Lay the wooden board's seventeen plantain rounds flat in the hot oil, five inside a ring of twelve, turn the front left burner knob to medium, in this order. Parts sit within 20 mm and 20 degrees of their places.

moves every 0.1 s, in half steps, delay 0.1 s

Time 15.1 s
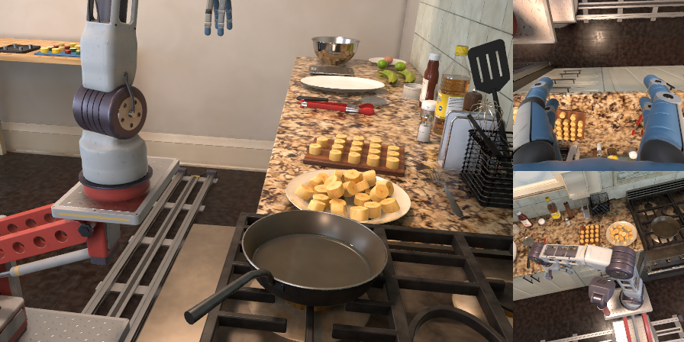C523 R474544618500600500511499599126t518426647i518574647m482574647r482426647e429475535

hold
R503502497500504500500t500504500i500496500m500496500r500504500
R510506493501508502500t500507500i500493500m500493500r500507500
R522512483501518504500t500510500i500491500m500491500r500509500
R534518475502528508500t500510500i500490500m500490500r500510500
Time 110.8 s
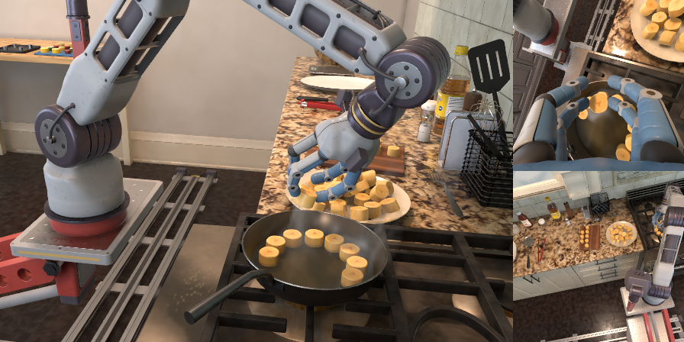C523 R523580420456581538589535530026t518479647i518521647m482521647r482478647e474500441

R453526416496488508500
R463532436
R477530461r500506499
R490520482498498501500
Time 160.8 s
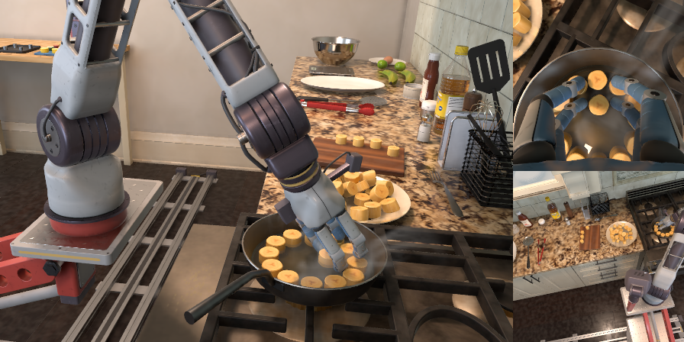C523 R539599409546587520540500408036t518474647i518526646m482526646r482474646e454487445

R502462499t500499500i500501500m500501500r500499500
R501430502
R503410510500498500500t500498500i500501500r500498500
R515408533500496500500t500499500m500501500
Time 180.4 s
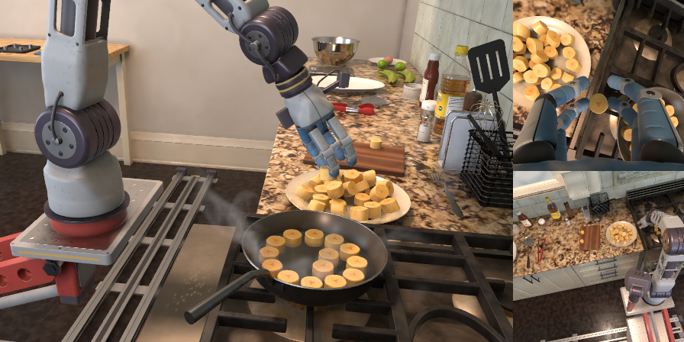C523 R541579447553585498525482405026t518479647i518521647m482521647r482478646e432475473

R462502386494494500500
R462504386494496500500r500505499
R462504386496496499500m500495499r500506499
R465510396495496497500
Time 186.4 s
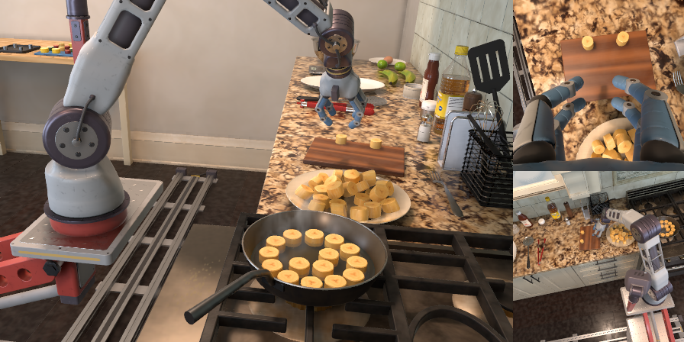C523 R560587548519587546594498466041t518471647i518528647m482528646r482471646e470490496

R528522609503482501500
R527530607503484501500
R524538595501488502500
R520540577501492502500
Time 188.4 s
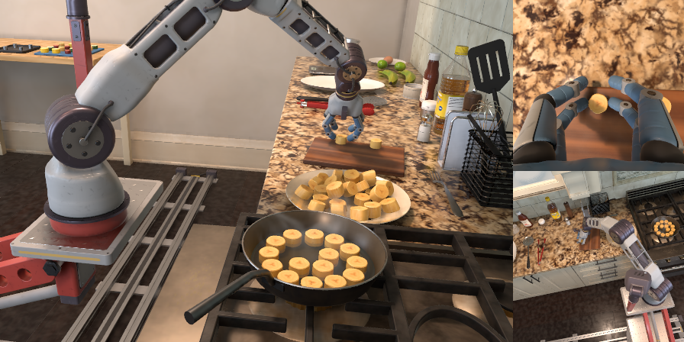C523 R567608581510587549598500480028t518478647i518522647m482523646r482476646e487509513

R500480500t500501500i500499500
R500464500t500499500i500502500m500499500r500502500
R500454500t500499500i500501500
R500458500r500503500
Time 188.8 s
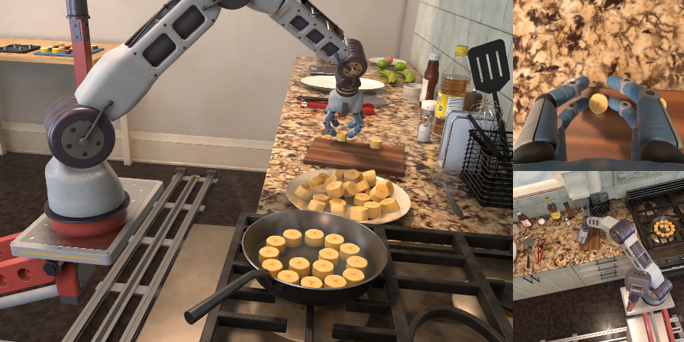C523 R567603581510587549598500480025t518480646i518520646m482522646r482477646e485507512

R500470500m500498500
Rr500503500
hold
hold
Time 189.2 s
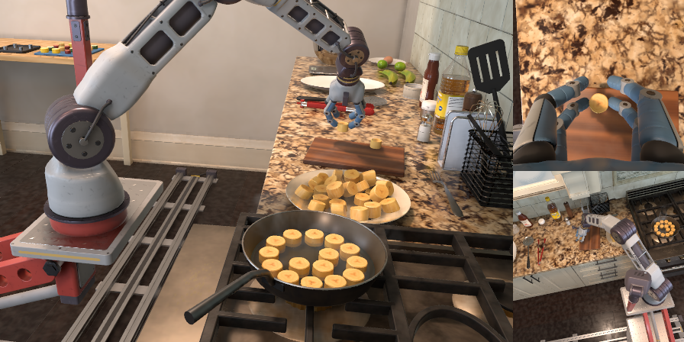C523 R567598581510587549598500480026t518479647i518521646m482522647r482478647e484506512

Rm500497500
R498494494
R495484485r500503499
R490468461500496500500m500496499
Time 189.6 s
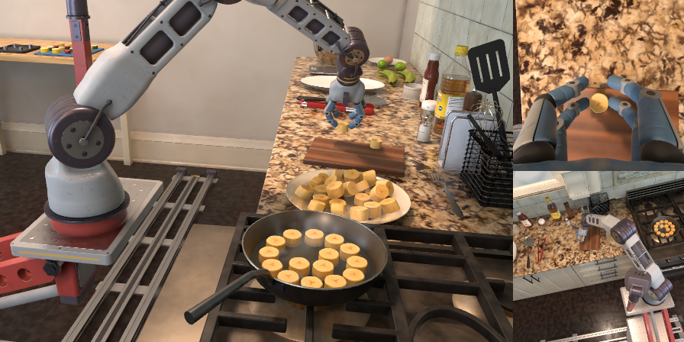C523 R567598580510587549598500480026t518479647i518521646m482522647r482478647e484506512

R483454434500494500500
R476452409501490502500
R470460398501486502500
R470474392501482502500m500496498
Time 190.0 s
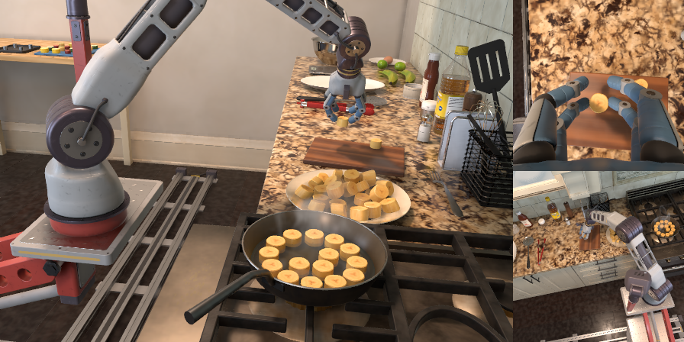C523 R563589566507587550599500485026t518479647i518521646m482522647r482478647e477497502

R469480388501480502500
R469486388499478504500r500504499
R469488388499478504500m500496499
R469490388499478504500
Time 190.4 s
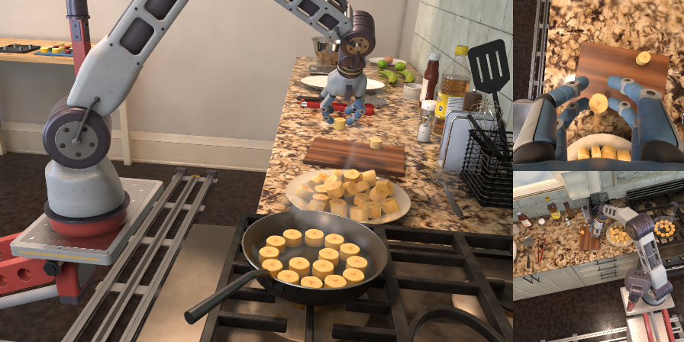C523 R557585543499586550600502499026t518479647i518521646m482521646r482478647e474492491

R468490386499478504500
R469490388499478504500
R469492388499478504500
R469490388499478503500r500505498
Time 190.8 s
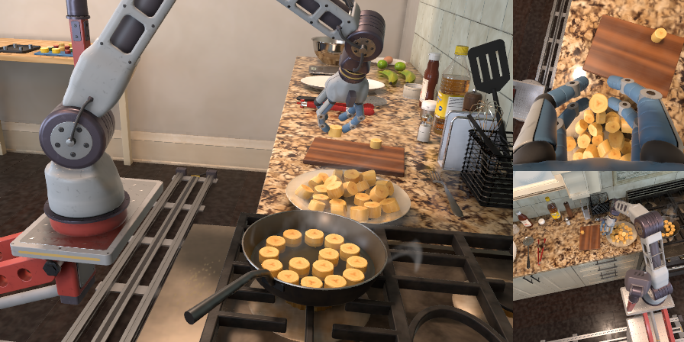C523 R550584521490586550599504514026t518479647i518521646m482521646r482478647e471490482

R469490388499476503500
R469490388499476503500
R471492388497478505500m500495499
R471490388497478505500
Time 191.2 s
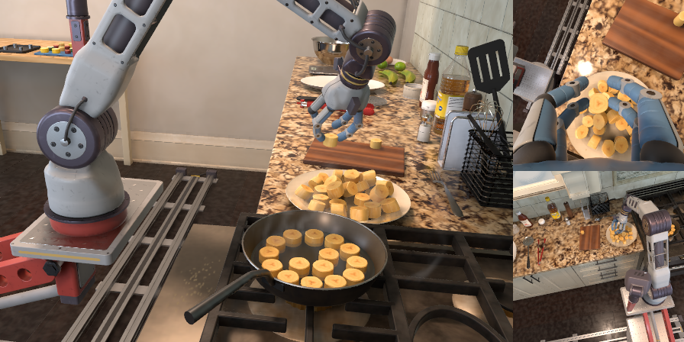C523 R544582498481586547596505529026t518479647i518521646m482522647r482479646e470489473

R471492388497478503500
R469492388499478503500
R469494388499478503500r500505499
R471496388499478503500
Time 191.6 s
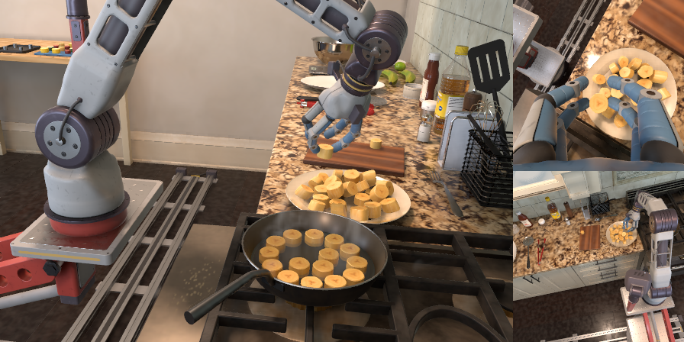C523 R538580478474586543591507541026t518479647i518521646m482522647r482479646e469489467

R471496388497478503500
R468498386497478503500
R469498388497478503500
R469502388497478503500
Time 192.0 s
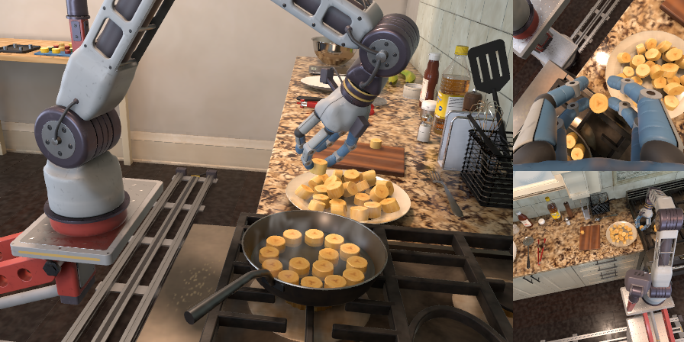C523 R531579452466586537583508556026t518479647i518521646m482522647r482479647e470491457

R471504388497478503500m500494498
R469504388499478503500
R469504388499478503500
R471512396497480503500
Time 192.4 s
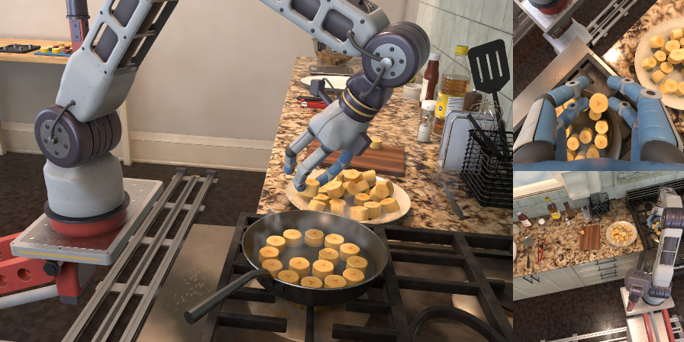C523 R525579429459586531573510567026t518479647i518521646m482521646r482479647e471495448

R476524409496484501500
R483532434498490501500
R489530459498494501500m500494499r500506499
R496522482
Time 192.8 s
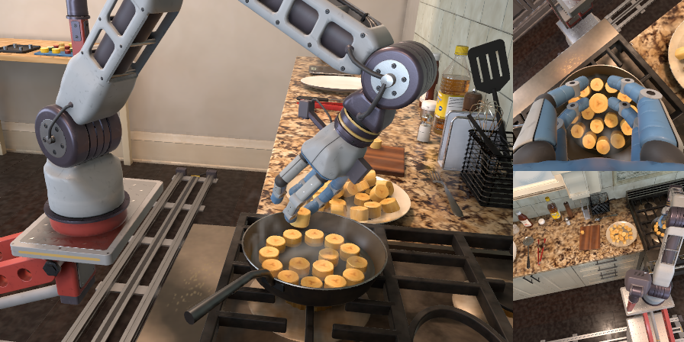C523 R520584412456586526566511574026t518479647i518521646m482521646r482478647e473499442

R498510492
R499504498
hold
hold
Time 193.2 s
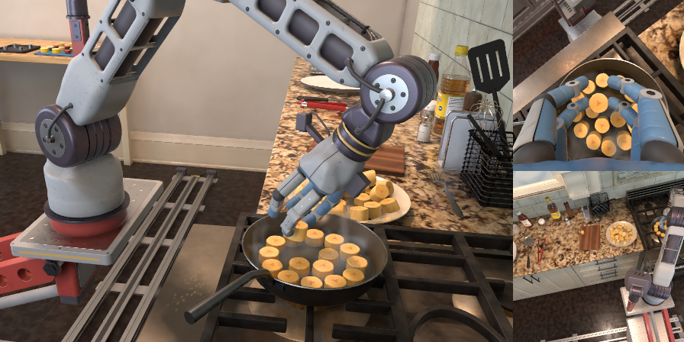C523 R520586410456586525566512574026t518479647i518521646m482521647r482479647e473499441

Rr500506498
R500502500
R499512503499496503500
R497526505495492504500m500494498r500506498
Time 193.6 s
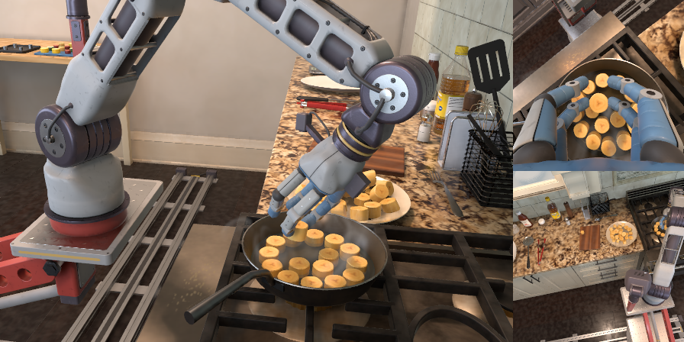C523 R520586410456586525566512574026t518479647i518521646m482521647r482479647e473499442

R498544507493490504500
R497552505495490504500
R499546504497494503500
R498530501t500498500i500502500m500496498r500504498
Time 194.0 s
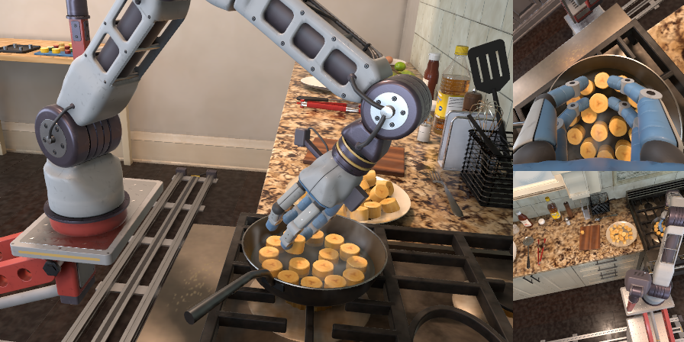C523 R519595411451585519560517578026t518479647i518521646m482521647r482479647e477501442

R500514500t500495500i500506500m500500498r500500498
Rm500501498
R500500500m500502499r500499499
Rm500502500r500498500
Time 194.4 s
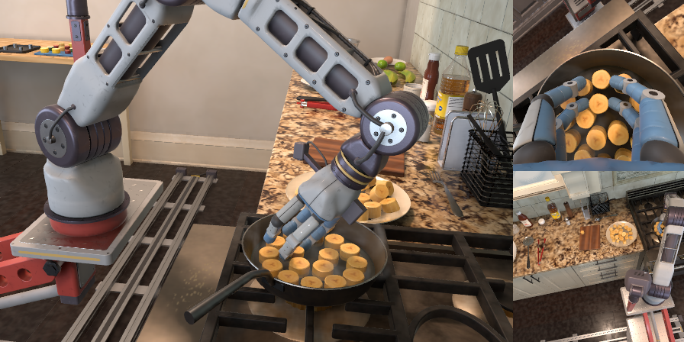C523 R519598411451585518560518578035t518474647i518526646m482523645r482478645e477502442

hold
Rm500502501r500497501
Rm500502501
Rm500502501r500498501
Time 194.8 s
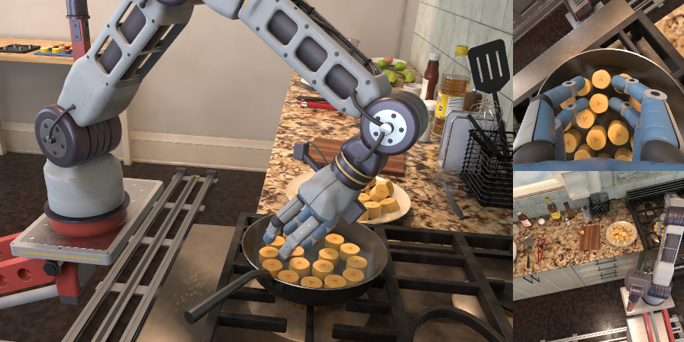C523 R519598411451585518560518578036t518474647i518526646m482524645r482476645e477502442

hold
R500490500
R500474500
R503448501t500499500i500501500m500501500r500499500
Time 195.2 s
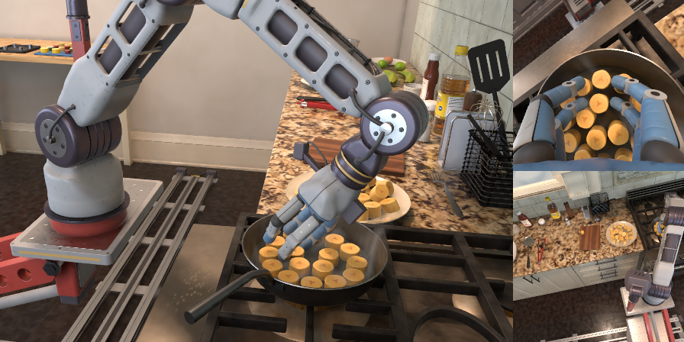C523 R519597411451585518560518578036t518474647i518526646m482526646r482474646e476501442

R504418505500502500500
R512406524502506499500t500498500m500502500r500498500
R523420552502514499500t500499500
R537450578502522499500
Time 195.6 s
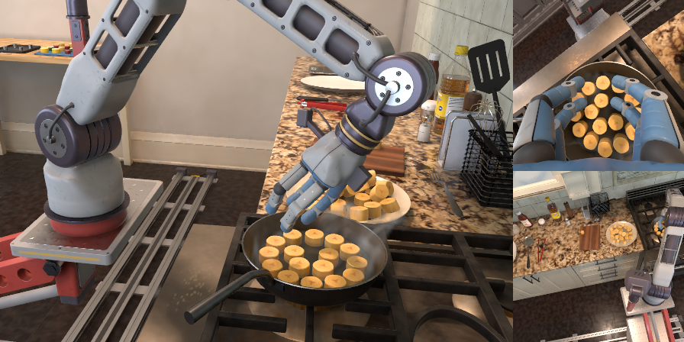C523 R520583413452586519561517577038t518473647i518527646m482527646r482473646e473498445

R543478597502526499500
R548496604504530499500i500501500
R549504608503530497500
R548504606503532497500
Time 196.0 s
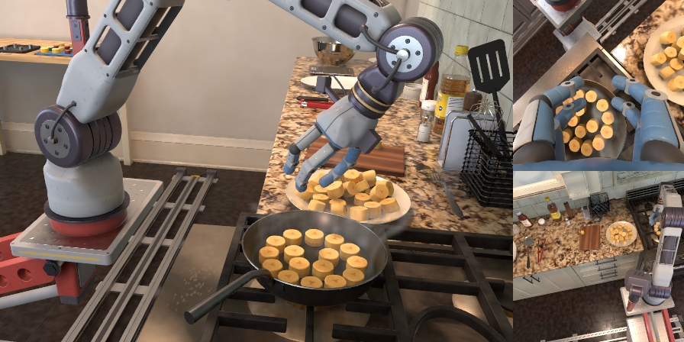C523 R529577434458586530575515564039t518472647i518528646m482528646r482472646e474495453

R549504608503532497500
R550506606503532497500t500499500
R549508608501530497500
R549508608501532496500
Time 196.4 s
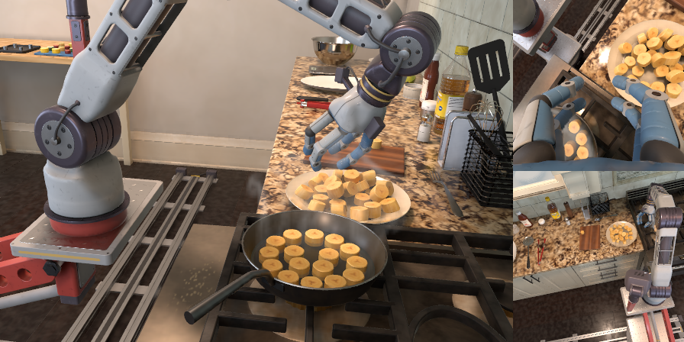C523 R539577456466586539587513547040t518472647i518528646m482528646r482472646e475494460

R549508608503532495500
R548508606503534495500
R550512606503534495500
R549512608501534496500
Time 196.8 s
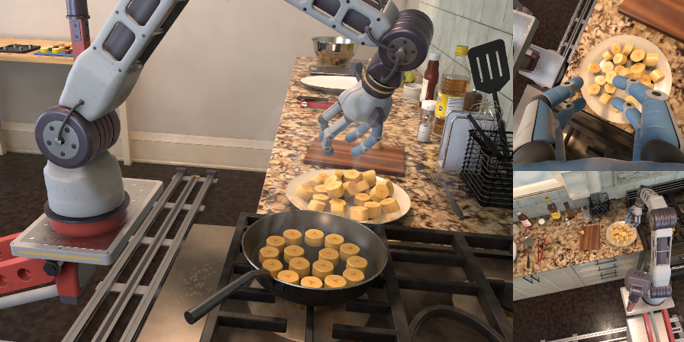C523 R548579476476586545595511529041t518471647i518528646m482528646r482472646e476494466

R551514608501532496500
R549514608501532496500
R550514606500534494500
R548514606500534494500
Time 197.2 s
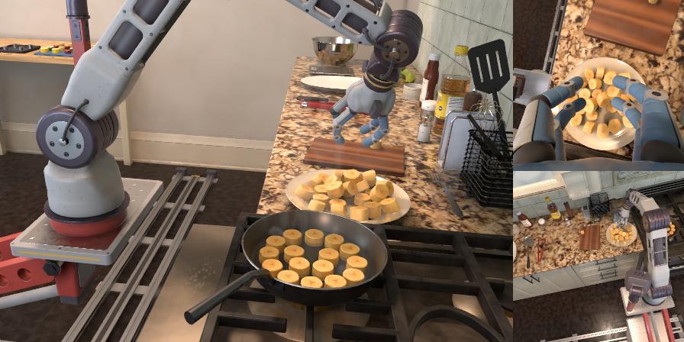C523 R558581498489586549599509507041t518471647i518528646m482528646r482472646e477494474

R548514606500534494500
R551514608501534496500
R551512608499534496500
R551514608498534494500
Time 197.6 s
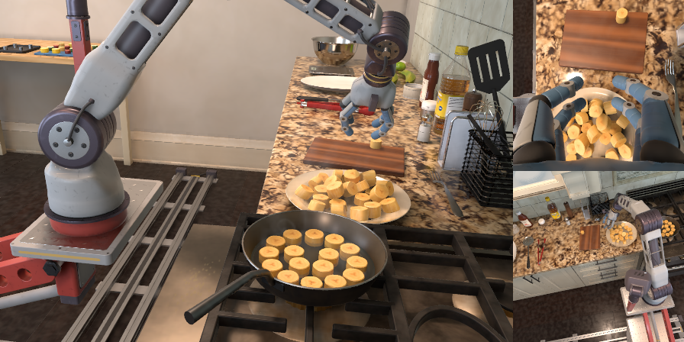C523 R568584520503587550599506484041t518471647i518528646m482528646r482472646e479495482

R549514608498534494500
R549516608500534494500
R551516608498534494500
R551518608498532494500
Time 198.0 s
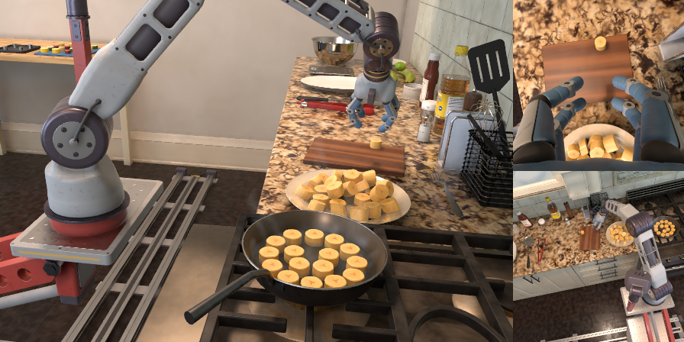C523 R580587544518587546591503459041t518471647i518528646m482528646r482472646e483500496

R551528608499528496500
R546536599499522496500
R540542586499516496500
R531540566499510496500
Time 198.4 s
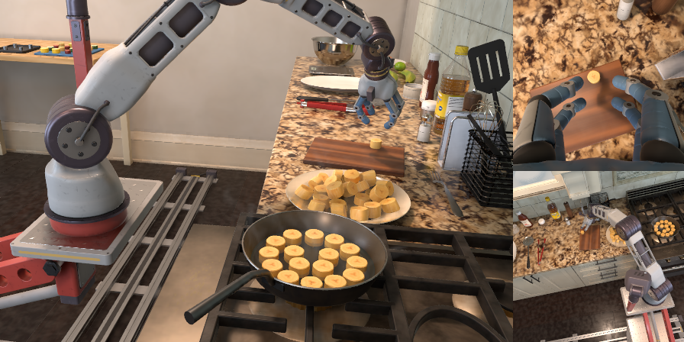C523 R589592565528587541582501443041t518471647i518528646m482528646r482472646e489510508

R520532544
R512518524
R504508507
hold
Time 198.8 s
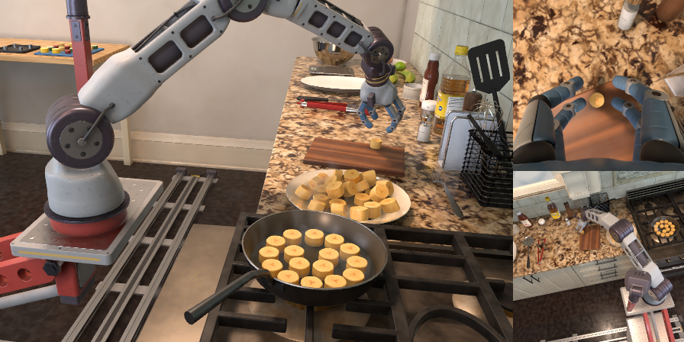C523 R593598573530587540581500441041t518471647i518528646m482528646r482472646e492515512

hold
R500500500
R500502500
R498510501
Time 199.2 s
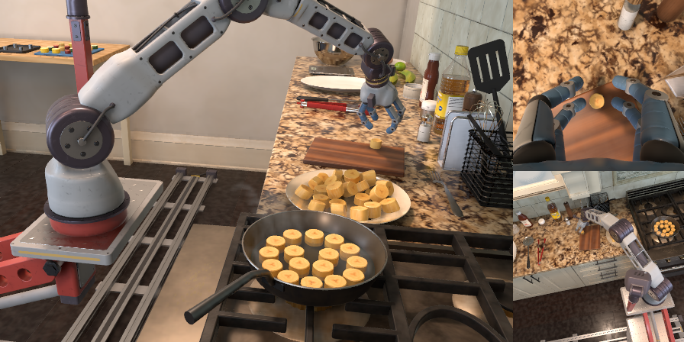C523 R593598573530587540581500441041t518471647i518528646m482528646r482472646e492515512

R496522501
R496536501
R496546501t500502500i500499500m500499500r500501500
R498540501t500505500i500495500m500495500r500505500
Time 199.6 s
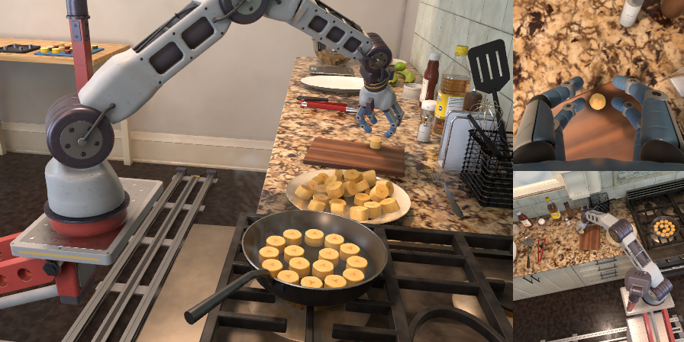C523 R592602573530587540581500441041t518471647i518528646m482528646r482472646e493515512

R498526501t500505500
R500512500t500505500i500495500m500495500r500505500
Rt500502499
Rt500509498i500488497m500488497r500512497
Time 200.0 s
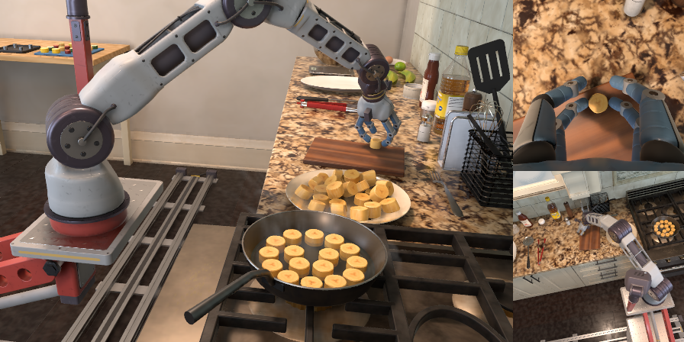C523 R592608574530587540581500441030t518478647i518523646m482523646r482477646e494517513

R500496500t500514495i500480493m500480493r500520493
R500482500i500482493m500480492r500520492
R500464500t500494503i500508503m500500501r500500501
R500454500m500501501r500500501
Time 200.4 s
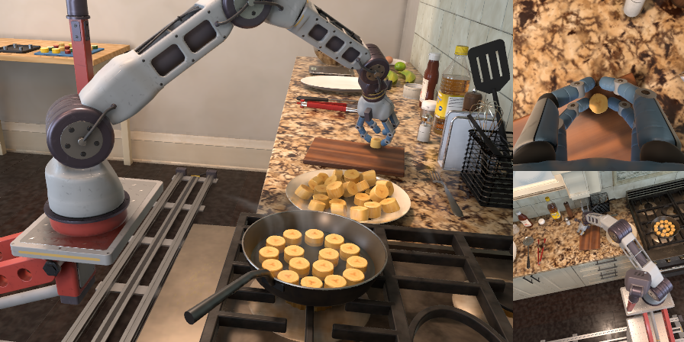C523 R592606574530587540581500441000t518490642i518505641m482520646r482479646e493516513

R500456500
R500470500
hold
Rt500499499m500498499r500502499
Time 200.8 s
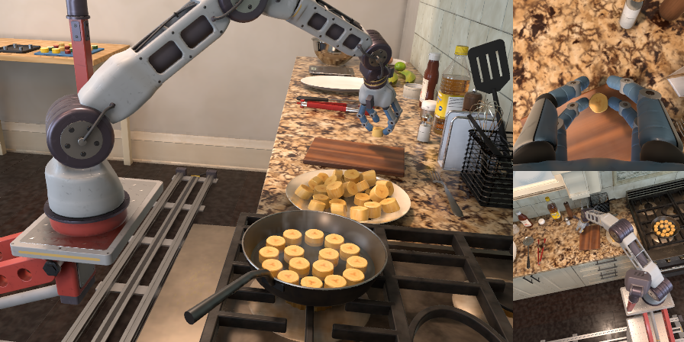C523 R592598574530587540581499441025t518480647i518520647m482522647r482478647e492514512

hold
hold
R496490489r500503499
R490476474m500498500
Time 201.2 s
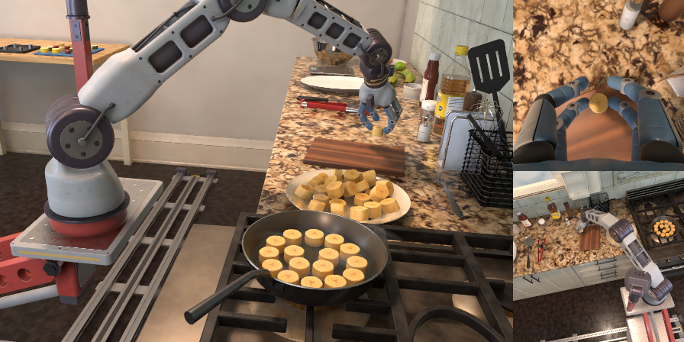C523 R592598574530587540581500441026t518479646i518521647m482522647r482478647e492514512

R479458446501498502500
R469452422501496502500m500497499
R461454403503492501500
R457466396503490501500m500496499r500503499
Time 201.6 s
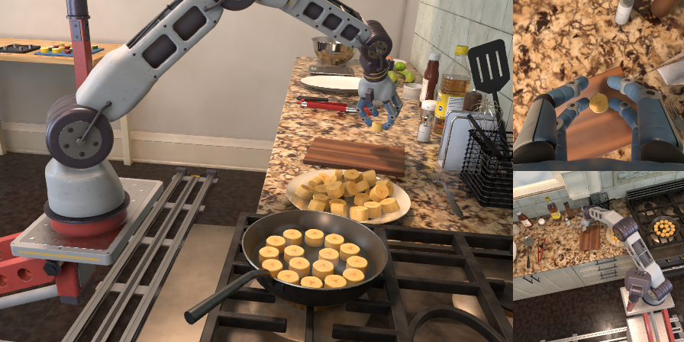C523 R588592564529587541581500442026t518479646i518521647m482522647r482478647e487507506

R457478390501488504500
R455484390501486504500
R455488390501486504500r500504499
R454488389501486504500
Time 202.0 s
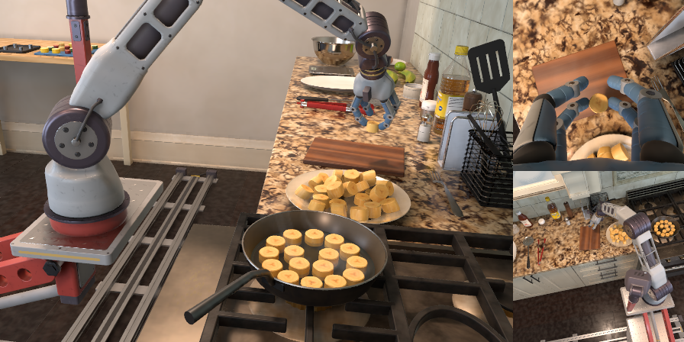C523 R578586540524586545586502450026t518479646i518521647m482522647r482478647e478495491

R456488388499486504500m500496499
R457488390499486504500
R455488390501486502500
R454490389501486502500
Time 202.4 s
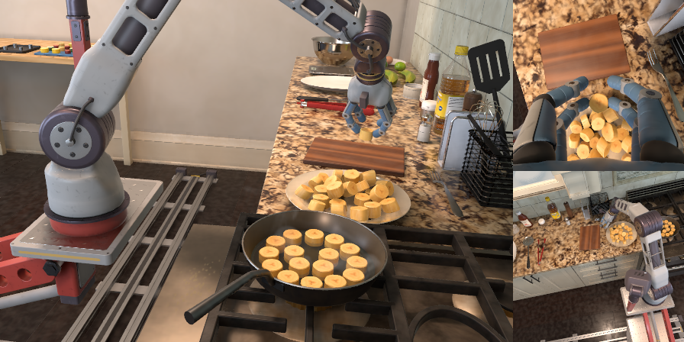C523 R569583517518586547591504458026t518479646i518521647m482522647r482478647e472490481

R455488390501486504500
R455490390499486504500m500495499r500505499
R457488390499486504500
R457490390501486504500
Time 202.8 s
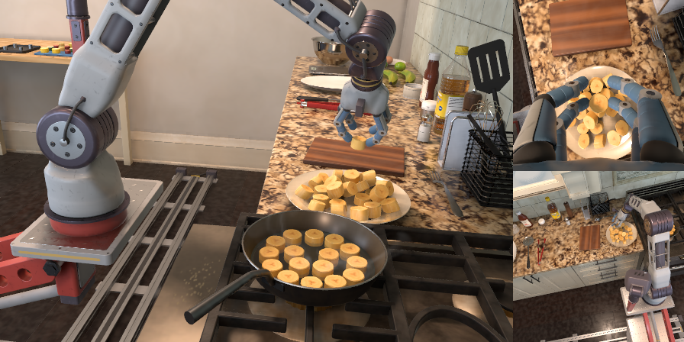C523 R561582497513586549594505466026t518479646i518521647m482522647r482478647e468488474

R457492390501488504500
R454492389501488504500
R455494390499486504500
R456498388499486504500m500495499r500505499
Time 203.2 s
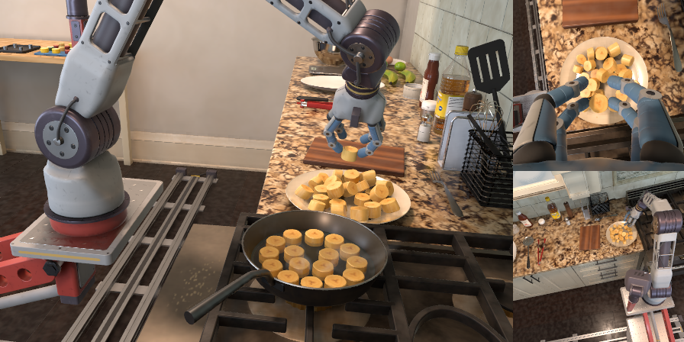C523 R551579472506586551597508476026t518479646i518521647m482522647r482478647e465487463

R457498390499486503500
R455500390499486503500
R455502390499486504500
R457502390501486504500r500506499
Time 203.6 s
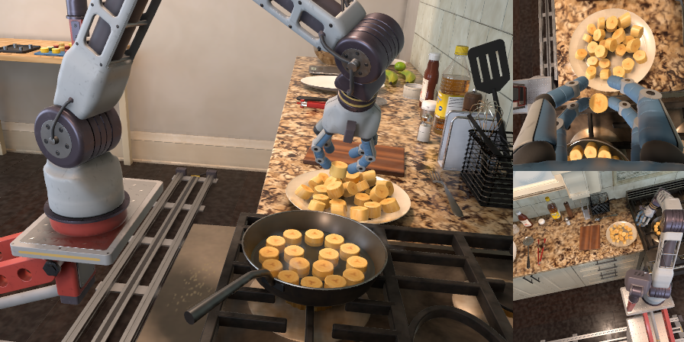C523 R542579450500586551598509485026t518479646i518521647m482521647r482478647e464489454

R457502390501486504500m500494498
R456506392499486503500
R461518403499488503500r500506498
R466530420499492503500
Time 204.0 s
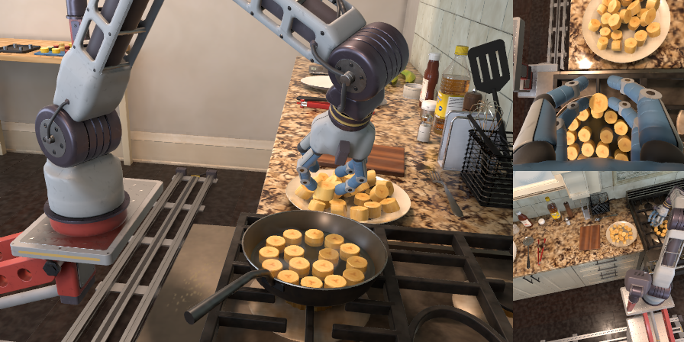C523 R534580430494586551599511494026t518479646i518521647m482521647r482478647e464492446

R479534446
R488526470
R496516489r500506498
hold
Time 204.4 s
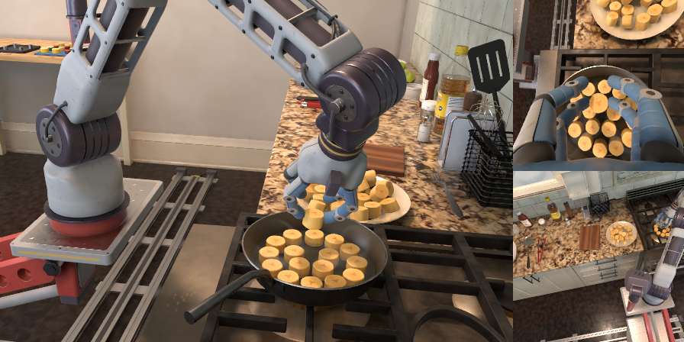C523 R529586417491586550599512497026t518479646i518521647m482521647r482479647e466496439

hold
hold
R500514500r500506498
R501530502
